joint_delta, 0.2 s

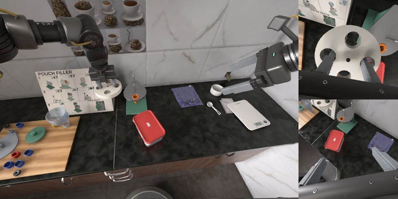R joints 112 67 -68 138 -74 19 -64, 428 -260 466, 41 49 -77, 83 -55 9, 110. L joints 108 21 -115 84 -72 15 -18, 606 208 269, 7 2 -100, 17 -99 0, 58. Torso joints 865. Base. Camera 129 -1 708, 66 -1 -75, -1 -100 0

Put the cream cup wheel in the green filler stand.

R500500500501500500501500 L501500500501499500501462 B500500486
